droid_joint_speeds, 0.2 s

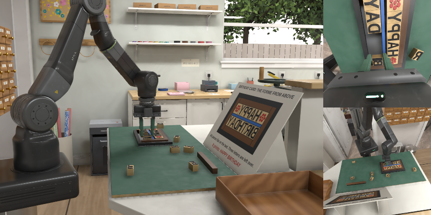R joints -17 36 98 0 46 -56, 499 68 49, 0 0 -100, 95 -30 0, 33. Torso joints 482. Camera -27 -1054 355, 46 87 -16, 88 -47 0

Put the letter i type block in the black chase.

[0.01, 0.04, 0.01, 0.01, -0.05, -0.02, 0.61, 0.000]
